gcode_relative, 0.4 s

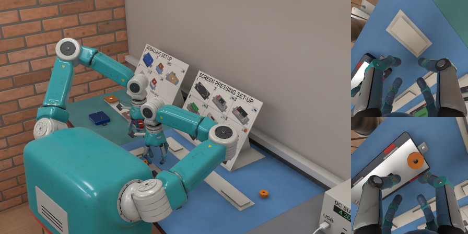R 334 14 89, 2 1 -100, 100 -7 2, 46, tips 0 -30 123, 29 0 123, 0 30 123, -29 0 123. L 389 162 122, 0 0 -100, 26 97 0, 46, tips 0 30 123, 29 0 123, 0 -29 123, -29 0 123. Base. Camera -498 -955 938, 62 63 -47, 71 -71 -3

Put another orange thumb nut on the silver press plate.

T1 G91 G1 X49.9 Y-97.9 Z-0.5 A-0.3 B0.3 C0.0 S45.7
T2 G91 G1 X-55.9 Y-79.2 Z-10.1 A0.1 B0.1 C7.5 S45.6
